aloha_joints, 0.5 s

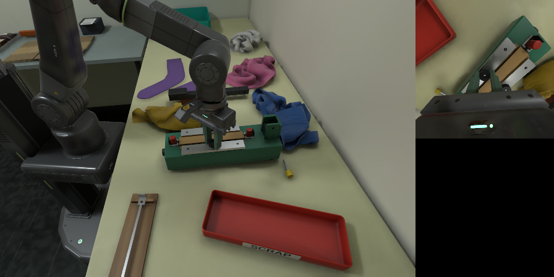R joints 5 33 82 0 64 -60, 552 -108 93, 0 0 -100, -82 57 0, 23. Torso joints 329. Base. Camera 597 -528 529, -10 70 -71, 99 10 -4
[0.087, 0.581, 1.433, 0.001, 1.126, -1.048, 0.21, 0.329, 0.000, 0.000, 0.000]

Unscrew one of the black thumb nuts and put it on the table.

[0.089, 0.581, 1.431, 0.002, 1.130, -2.172, 0.00, 0.329, 0.000, 0.000, 0.000]
